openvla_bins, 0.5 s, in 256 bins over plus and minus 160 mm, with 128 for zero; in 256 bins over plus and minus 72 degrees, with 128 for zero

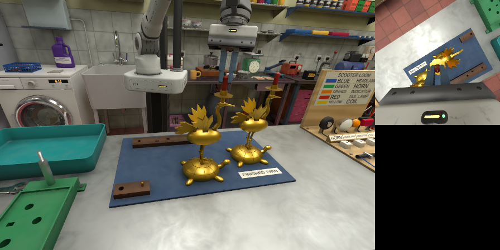R 98 -120 453, -12 98 17, -97 -15 19, 11. Camera 408, 5 -89 -45

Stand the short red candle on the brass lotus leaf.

128 128 128 128 128 128 86
